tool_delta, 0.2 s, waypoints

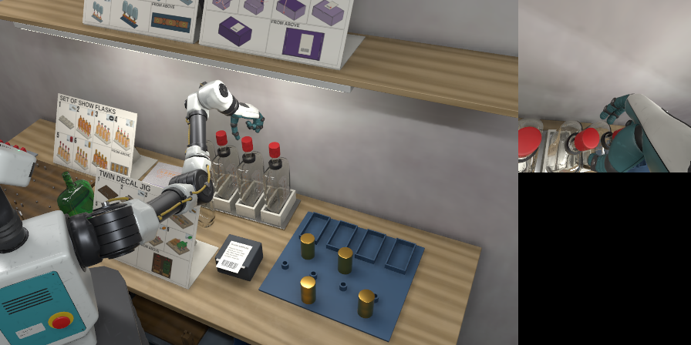R -119 987 1370, 0 100 0, 82 0 57, 57, tips 15 11 124, 24 82 125, 6 82 125, -10 41 65, -21 39 59. Base. Camera 1328, -5 65 76, 100 8 0

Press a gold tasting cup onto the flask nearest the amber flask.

R492504495500500481501t500500500i500500500m500500500r500499500l500500499 B500500500
